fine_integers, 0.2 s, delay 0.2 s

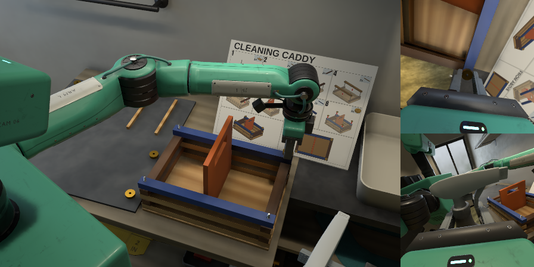R 311 -321 313, -12 99 -1, 98 12 -17, 51. L 693 -106 130, 0 1 -100, 90 44 0, 25. Base. Camera 25 -390 818, 56 49 -67, 65 -76 -2
31071,-32097,31267,-12092,-11511,-9926,5092,69255,-10614,13009,-16545,-26636,-93,2508,0,0,0

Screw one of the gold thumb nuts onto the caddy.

31035,-32076,31342,-12094,-11514,-9927,4608,69157,-10536,12993,-26328,-16861,-82,8,3,3,0
